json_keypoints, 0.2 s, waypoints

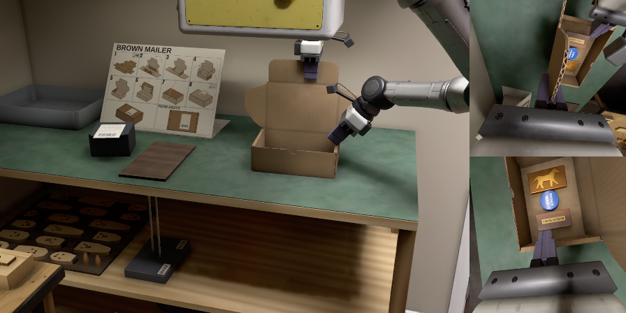R 342 -123 939, -3 62 -78, 100 4 0, 0. L 434 -33 1090, 8 1 -100, -100 -5 -8, 2. Base. Camera -1067 -268 1468, 88 27 -39, 29 -96 -1
{"right": {"points": [345.5, -197.7, 1032.4, 332.4, -123.4, 938.6, 352.4, -122.6, 938.6]}, "left": {"points": [424.7, -34.4, 1210.0, 422.7, -34.1, 1089.5, 445.0, -32.9, 1091.2]}, "base": [0.0, 0.0, 0.000]}

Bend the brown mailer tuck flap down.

{"right": {"points": [344.8, -197.4, 1024.3, 332.0, -123.9, 929.9, 352.0, -123.1, 929.9]}, "left": {"points": [387.6, -36.3, 1199.2, 421.4, -34.0, 1083.7, 440.0, -33.3, 1090.9]}}
